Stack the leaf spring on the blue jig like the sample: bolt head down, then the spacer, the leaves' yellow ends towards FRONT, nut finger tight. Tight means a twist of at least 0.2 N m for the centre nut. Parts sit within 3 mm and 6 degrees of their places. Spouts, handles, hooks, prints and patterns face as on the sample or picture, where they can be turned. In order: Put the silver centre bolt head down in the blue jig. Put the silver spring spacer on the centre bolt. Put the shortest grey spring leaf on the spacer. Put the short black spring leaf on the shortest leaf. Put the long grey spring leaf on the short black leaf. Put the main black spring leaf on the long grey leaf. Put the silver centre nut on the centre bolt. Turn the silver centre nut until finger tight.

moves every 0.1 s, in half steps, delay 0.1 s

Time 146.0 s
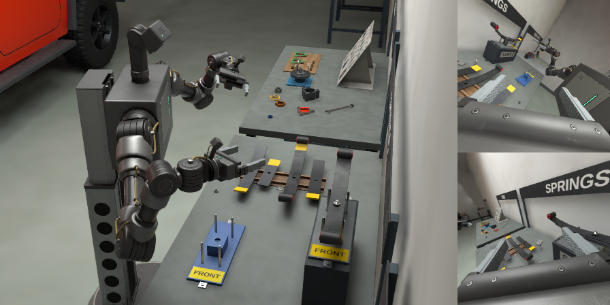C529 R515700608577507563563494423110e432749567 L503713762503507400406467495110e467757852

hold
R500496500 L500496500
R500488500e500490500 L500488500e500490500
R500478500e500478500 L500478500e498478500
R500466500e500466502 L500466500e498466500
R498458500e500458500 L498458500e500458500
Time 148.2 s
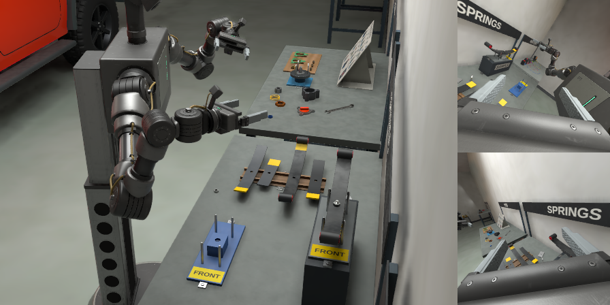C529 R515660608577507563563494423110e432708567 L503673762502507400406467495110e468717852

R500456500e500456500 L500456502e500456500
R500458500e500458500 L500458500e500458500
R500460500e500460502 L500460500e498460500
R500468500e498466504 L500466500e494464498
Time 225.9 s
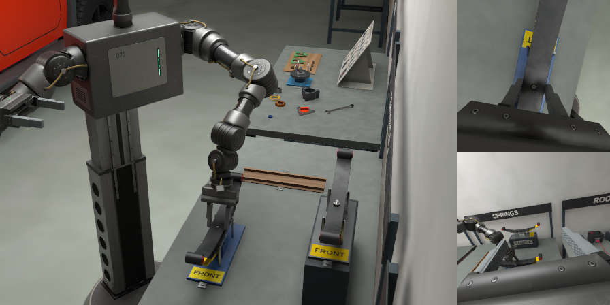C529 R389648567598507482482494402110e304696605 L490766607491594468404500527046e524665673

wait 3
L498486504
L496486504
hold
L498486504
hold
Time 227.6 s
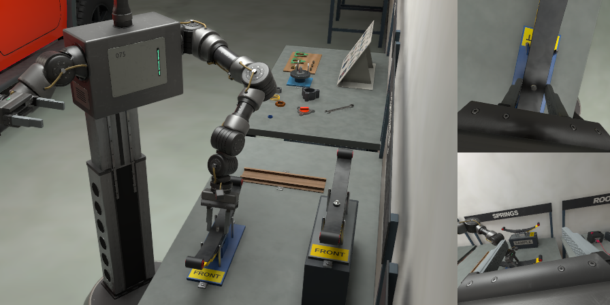C529 R389648567598507482482494402110e304696605 L490770607492594468404501527046e524668672

L498502502500500502514
hold
hold
hold
L502490502
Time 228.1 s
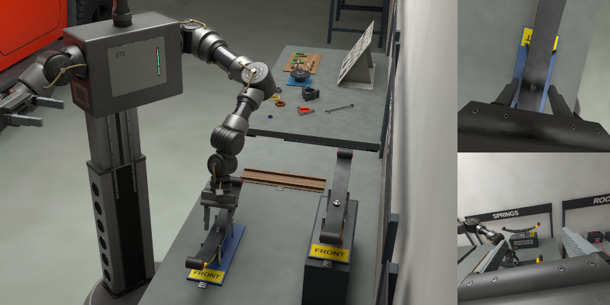C529 R389648568598507482482494402110e304697605 L489770607491594468404500527060e524669672

L502466502
L499440514502496500500
L493426532502486498500
L486438561506472498500
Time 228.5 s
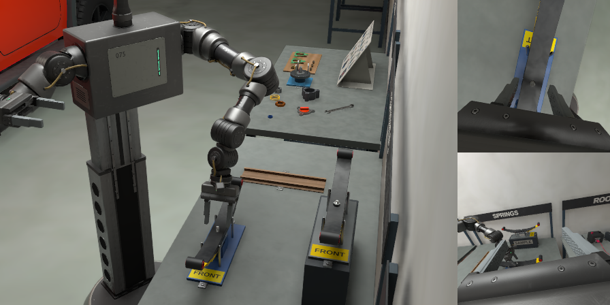C529 R389648568598507482482494402110e304697605 L489760610493595468403500523060e527661674

L479466589510458500500e516470511
L476494611512448500500e506492506
L475510617512444500500e502506500
L477518619512444502500e494512496
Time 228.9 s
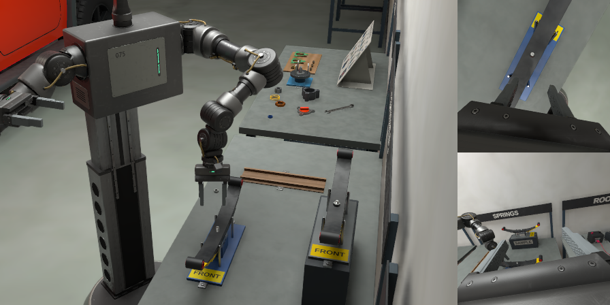C529 R389647568598507482482494402110e304696605 L485756630502596474400500491060e529658676

L481520621514444503500
L487518623514442503500
L493518624512442506500
L499518624512442506500
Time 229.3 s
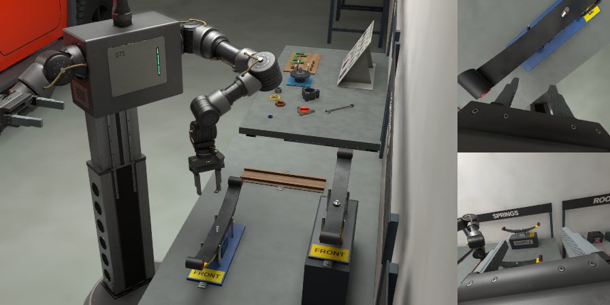C529 R389648568598507482482494402110e304696605 L482759654508598484412499453060e529662676

L507518624510442508500
L513520626510442508500e527526529
L517518621510444510500e536522541
L519524619510444510500e542534554
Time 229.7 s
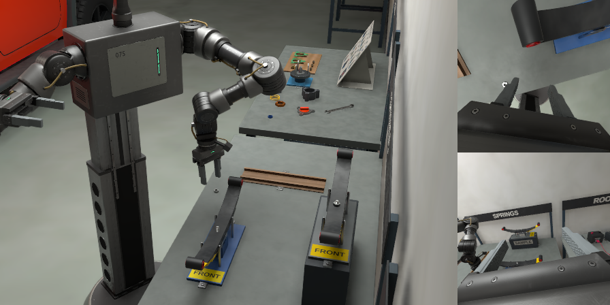C529 R389648568598507482482494402110e304697605 L484763679507600493437499423060e534667682

L518536613508442510500e551550572
L514554594504448510500e545564582
L508572560504460508500
L505574528502474506500
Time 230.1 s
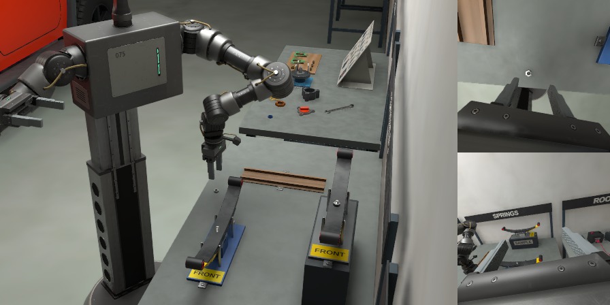C529 R389647568598507482482494402110e304696605 L487773697501600499468499405060e543679697

L502562508502486504500
L500538500
L498516498
hold
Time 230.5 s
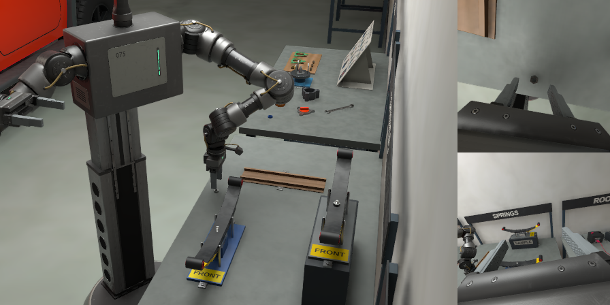C529 R389648568598507482482494402110e304696605 L488782698500600500474500404060e544686704

L500500500
hold
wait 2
L502500498
L502502498
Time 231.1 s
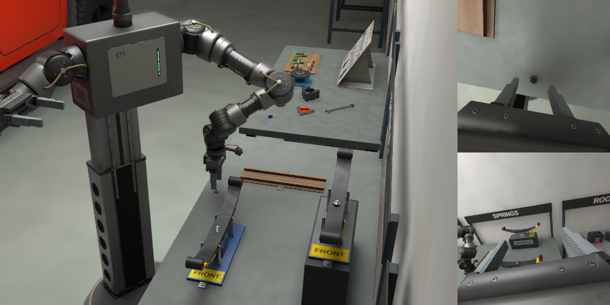C529 R389648568598507482482494402110e304696605 L488782698500600500473500404060e544686704

hold
hold
hold
L500506500500498500476
L498514500500496500500
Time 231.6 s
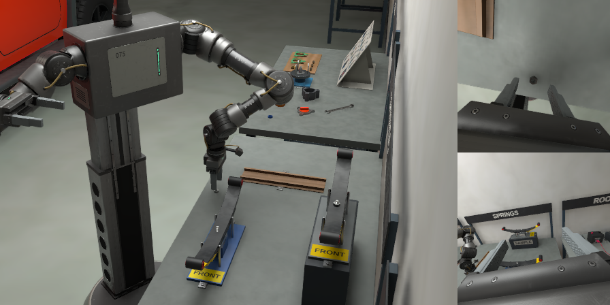C529 R389647568598507482482494402110e304696605 L488783698500600500474500403060e544687704

L498522502500496500500
L498528502500496500500
L500530502498494500500
L500526502498494500500
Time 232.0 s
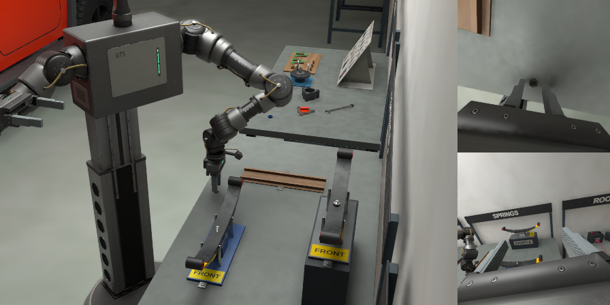C529 R389647568598507482482494402110e304696605 L487788698500600500477500403036e543691706

L500516502
hold
hold
L500500500
hold
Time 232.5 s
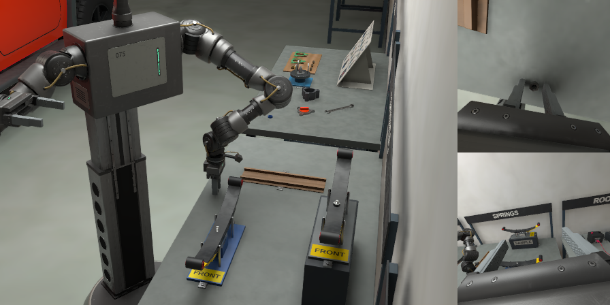C529 R389647568598507482482494402110e304696605 L487790698500600499479499402036e543692708

L500500500500500500464
hold
hold
hold
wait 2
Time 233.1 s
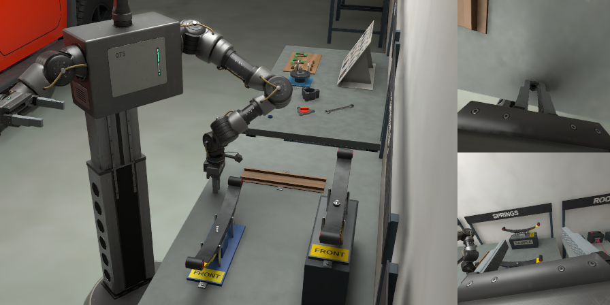C529 R389647568598507482482494402110e304696605 L487790698500600499479499402016e543692708

L500488500
L500466500
L500440498500492500500
L500416498500480500500e502436458
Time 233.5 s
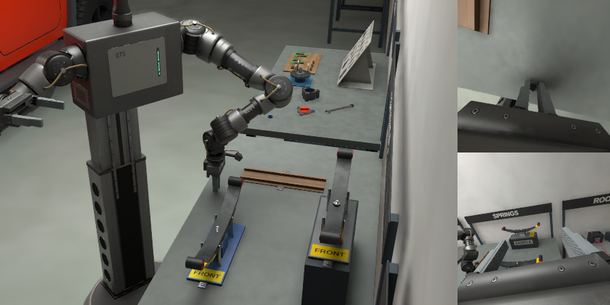C529 R389647568598507482482494402110e304696605 L487786698500600499479499402016e544688705

L498412488502464500500e498424444
L495418472502448500500
L490436454502436500500
L488452440500434500500
